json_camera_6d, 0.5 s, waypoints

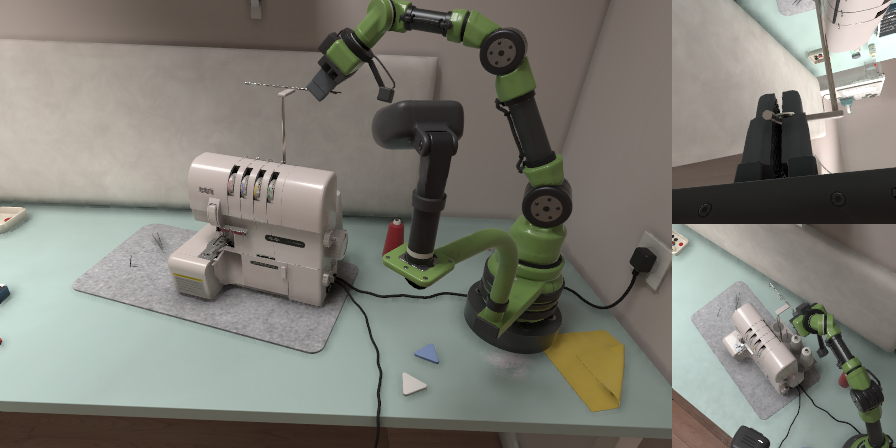R -34 -257 792, -66 54 53, -30 46 -84, 3. Camera 581, 4 -87 -49
{"arm": {"position": [-0.034, -0.257, 0.792], "rotation": [0.693, 0.707, 0.142, -0.298, 0.461, -0.836], "gripper": 0.003}}

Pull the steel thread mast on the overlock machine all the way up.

{"arm": {"position": [-0.032, -0.274, 0.784], "rotation": [0.685, 0.713, 0.149, -0.299, 0.462, -0.835], "gripper": 0.043}}
